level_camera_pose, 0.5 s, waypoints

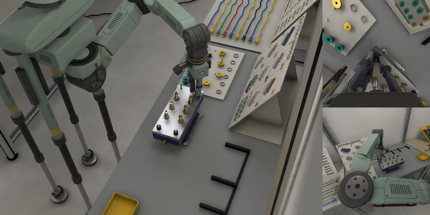R 50 1073 1014, 0 100 0, 35 0 -94, 13. Base. Camera 2029, -6 75 66, 100 8 0
R513768504500600500535500406013 B500500500

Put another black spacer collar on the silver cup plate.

R513768504500600500535500406025
